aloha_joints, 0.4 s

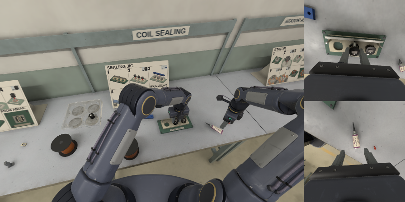R joints 29 29 4 95 -26 50 -62, 443 -414 107, 0 0 -100, 80 -60 0, 60. L joints -39 73 -3 63 -15 57 59, 491 -154 52, 0 0 -100, 21 -98 0, 31. Torso joints 531. Base. Head 0 49. Camera 51 -2 742, 66 0 -75, 0 -100 0
[-0.685, 1.278, -0.060, 1.093, -0.254, 0.999, 1.038, 0.28, 0.498, 0.509, 0.070, 1.660, -0.459, 0.874, -1.081, 0.55, 0.531, 0.000, 0.000, 0.000, 0.000, 0.852]

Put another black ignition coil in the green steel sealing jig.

[-0.682, 1.276, -0.061, 1.102, -0.255, 0.991, 1.037, 0.26, 0.498, 0.509, 0.070, 1.660, -0.459, 0.874, -1.081, 0.55, 0.531, 0.000, 0.000, 0.000, -0.003, 0.851]
